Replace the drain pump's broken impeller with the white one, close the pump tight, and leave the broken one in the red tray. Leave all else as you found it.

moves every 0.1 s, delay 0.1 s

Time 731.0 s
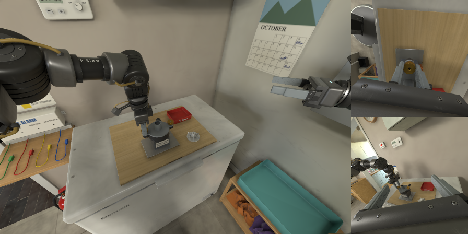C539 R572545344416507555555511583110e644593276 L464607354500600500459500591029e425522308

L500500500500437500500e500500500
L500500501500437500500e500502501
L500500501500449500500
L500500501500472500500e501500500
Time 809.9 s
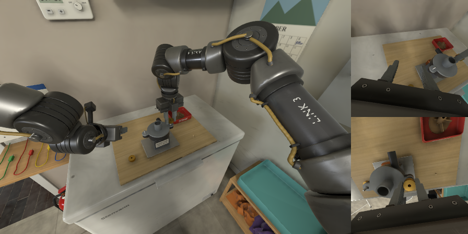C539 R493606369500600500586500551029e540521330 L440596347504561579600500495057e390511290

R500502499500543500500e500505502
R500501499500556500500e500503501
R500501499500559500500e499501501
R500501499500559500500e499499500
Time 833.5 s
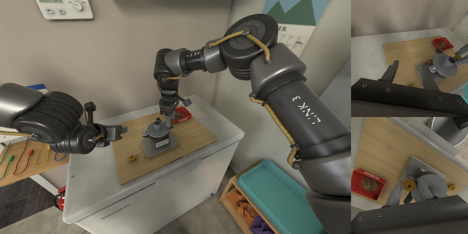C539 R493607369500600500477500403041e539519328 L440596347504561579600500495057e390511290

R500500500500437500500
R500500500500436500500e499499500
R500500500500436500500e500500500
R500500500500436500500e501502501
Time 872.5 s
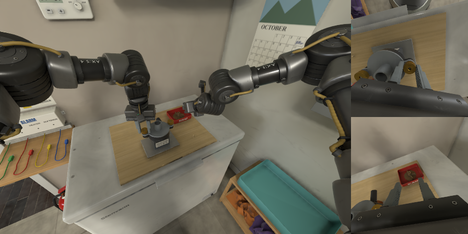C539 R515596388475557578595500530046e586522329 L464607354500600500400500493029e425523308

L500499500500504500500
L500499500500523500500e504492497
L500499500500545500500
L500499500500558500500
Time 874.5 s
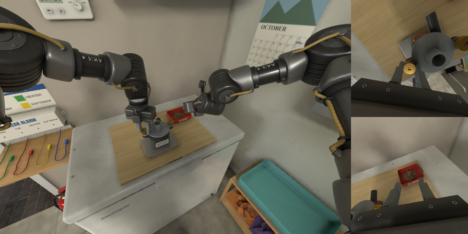C539 R515596388475557578595500530046e586522329 L464607354500600500595500468029e430514304

L500499500500561500500e499500499
L500499500500561500500e499500500
L500499500500561500500e499499500
L500499500500555500500e499500500
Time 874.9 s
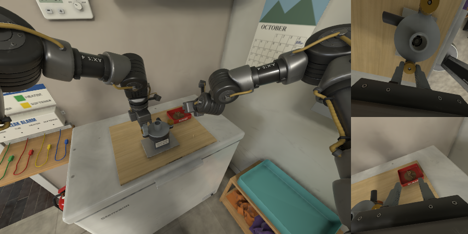C539 R515596388475557578595500530046e586522329 L464607354500600500540500408029e430514304

L500499500500545500500
L500499500500528500500
L500499500500513500500
hold
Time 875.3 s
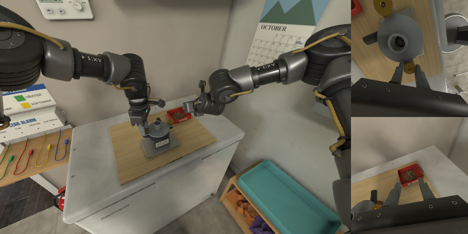C539 R515596388475557578595500530046e586522329 L464607354500600500490500400029e430513304

hold
L500499500500517500500e498502501
L500499500500532500500
L500499500500540500500e499501500
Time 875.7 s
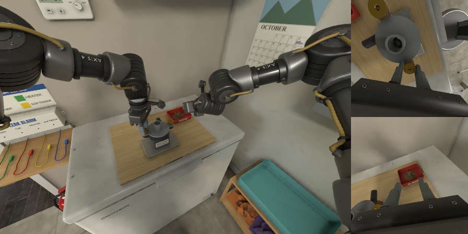C539 R515596388475557578595500530046e586522329 L464607354500600500477500403029e430514304

L500500500500539500500
L500500500500525500500
L500500500500511500517
hold
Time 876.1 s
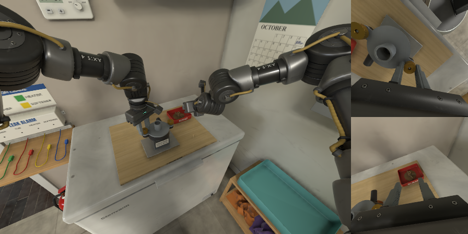C539 R515596388475557578595500530046e586522329 L464607354500600500440500420029e430513304

hold
hold
hold
hold
L500498499
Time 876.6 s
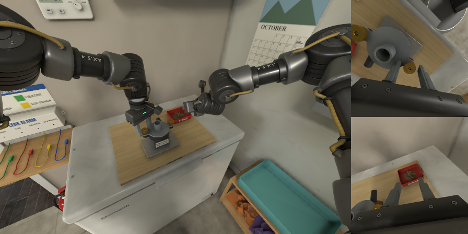C539 R515596388475557578595500530046e586522329 L464607354500600500438500421046e430513304

L500488499
L499478499501497500500
L494473497503485499500
L487476494506470499500
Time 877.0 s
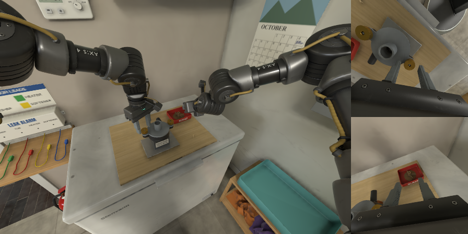C539 R515596388475557578595500530046e586522329 L464602354500600501441501419046e430510302

L480483492508458497500
L477490491509451495500
L476494491510448493500
L477496491511448491500
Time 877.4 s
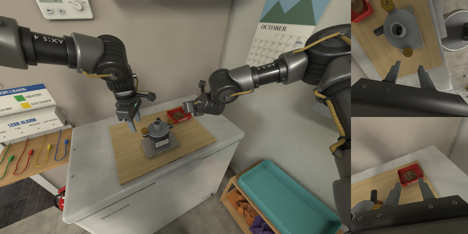C539 R515596388475557578595500530046e587522329 L456595351501599513496513401046e417507299

L478497491513448489500
L479498493515450486500
L482500495519455483500e463506487
L485502498522460482500e467506488
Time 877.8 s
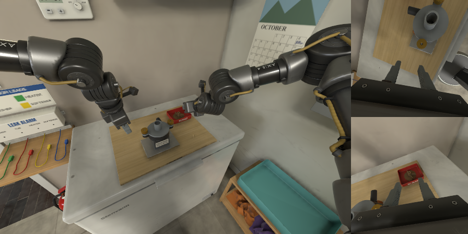C539 R515596388475557578595500530046e586522329 L448594348502594533562525425046e400509294

L488503499524465480500e474509492
L489503500524468479500
L490502499523473478500
L491502499521477478500
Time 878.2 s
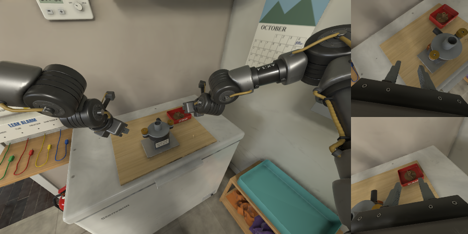C539 R515596388475557578595500530046e586522329 L443596347503578562594520471046e389513291

L493501499517482481500
L495501500512488487500
L498500501507494493500
hold
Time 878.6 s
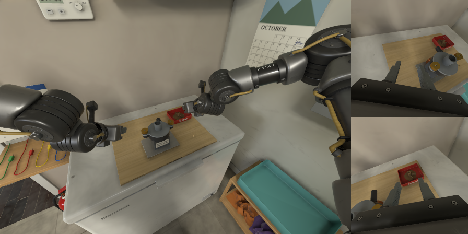C539 R515596388475557578595500530046e587522329 L440596347504562578600501494046e386517292

hold
hold
hold
hold
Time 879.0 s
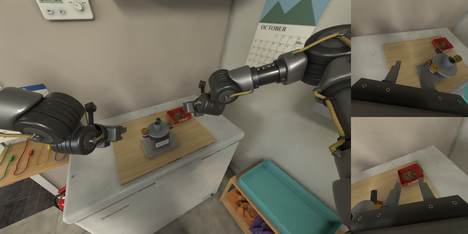C539 R515596388475557578595500530046e586522329 L440597347504561579600500495046e386518292

hold
hold
hold
hold
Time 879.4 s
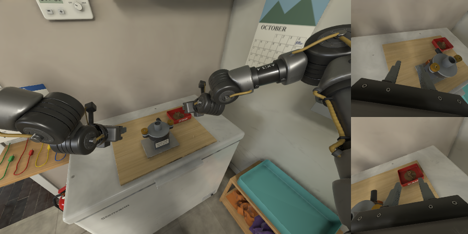C539 R515596388475557578595500530046e586522329 L440596347504561579600500495046e386518292

done
